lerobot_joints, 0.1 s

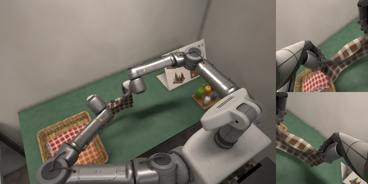R joints 95 23 -77 87 -123 83 -93, 621 119 256, 5 0 -100, 100 0 5, 0, tips 18 46 133, 25 62 136, 7 61 135, -11 56 131. L joints 61 82 -67 128 48 -63 72, 623 318 257, 5 0 -100, -100 1 -5, 0, tips 18 -46 132, 25 -60 135, 6 -59 134, -11 -55 132. Torso joints 762. Base. Camera -33 403 1165, 55 -30 -78, -50 -87 -1
{"right_j1.pos": 95.2, "right_j2.pos": 22.7, "right_j3.pos": -77.0, "right_j4.pos": 86.7, "right_j5.pos": -123.3, "right_j6.pos": 82.7, "right_j7.pos": -93.5, "right_grip.pos": 0, "right_thumb_x.pos": 18.0, "right_thumb_y.pos": 46.4, "right_thumb_z.pos": 132.5, "right_index_x.pos": 25.1, "right_index_y.pos": 62.3, "right_index_z.pos": 135.5, "right_middle_x.pos": 6.5, "right_middle_y.pos": 61.2, "right_middle_z.pos": 135.1, "right_ring_x.pos": -11.4, "right_ring_y.pos": 56.3, "right_ring_z.pos": 131.3, "left_j1.pos": 60.6, "left_j2.pos": 81.5, "left_j3.pos": -66.5, "left_j4.pos": 127.6, "left_j5.pos": 48.5, "left_j6.pos": -62.7, "left_j7.pos": 72.1, "left_grip.pos": 0, "left_thumb_x.pos": 18.0, "left_thumb_y.pos": -46.0, "left_thumb_z.pos": 132.5, "left_index_x.pos": 25.2, "left_index_y.pos": -60.4, "left_index_z.pos": 135.4, "left_middle_x.pos": 6.3, "left_middle_y.pos": -59.4, "left_middle_z.pos": 134.4, "left_ring_x.pos": -11.3, "left_ring_y.pos": -55.2, "left_ring_z.pos": 131.6, "t1.pos": 762.0, "forward.pos": 0.0, "left.pos": 0.0, "turn_left.pos": 0.0}

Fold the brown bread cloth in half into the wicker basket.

{"right_j1.pos": 96.5, "right_j2.pos": 17.7, "right_j3.pos": -76.9, "right_j4.pos": 82.3, "right_j5.pos": -123.4, "right_j6.pos": 83.1, "right_j7.pos": -93.0, "right_grip.pos": 0, "right_thumb_x.pos": 19.0, "right_thumb_y.pos": 57.3, "right_thumb_z.pos": 128.4, "right_index_x.pos": 23.1, "right_index_y.pos": 51.8, "right_index_z.pos": 131.5, "right_middle_x.pos": 6.2, "right_middle_y.pos": 57.1, "right_middle_z.pos": 133.0, "right_ring_x.pos": -11.5, "right_ring_y.pos": 56.2, "right_ring_z.pos": 131.3, "left_j1.pos": 58.3, "left_j2.pos": 86.2, "left_j3.pos": -65.7, "left_j4.pos": 126.8, "left_j5.pos": 50.3, "left_j6.pos": -58.0, "left_j7.pos": 68.6, "left_grip.pos": 0, "left_thumb_x.pos": 19.0, "left_thumb_y.pos": -57.0, "left_thumb_z.pos": 128.4, "left_index_x.pos": 23.3, "left_index_y.pos": -50.2, "left_index_z.pos": 131.5, "left_middle_x.pos": 6.1, "left_middle_y.pos": -56.3, "left_middle_z.pos": 133.6, "left_ring_x.pos": -11.3, "left_ring_y.pos": -55.8, "left_ring_z.pos": 131.5, "t1.pos": 762.1, "forward.pos": 0.0, "left.pos": -0.1, "turn_left.pos": 0.0}
